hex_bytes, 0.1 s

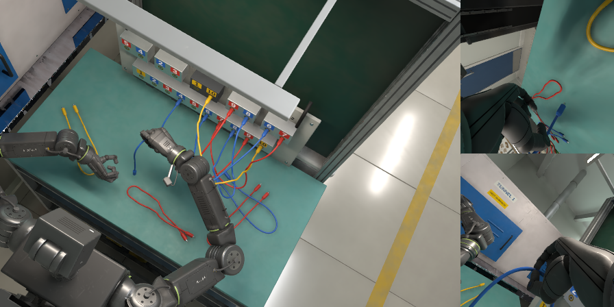R -88 1416 606, -58 68 45, -50 -73 46, 0, tips 15 30 90, 16 44 92, 5 38 53, -8 36 47, -18 35 43. L -175 1589 567, 85 43 31, -10 -44 89, 14, tips 14 -21 91, 14 -58 91, 5 -36 62, -8 -34 56, -18 -32 50. Base. Camera 1710, 12 92 37, 99 -13 0

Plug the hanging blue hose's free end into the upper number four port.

8148037FB800800800FF58008008008008008008008008008008008008008008008187C27D781E8436E2D3F800800800800800800800800800800800800800800800800800800
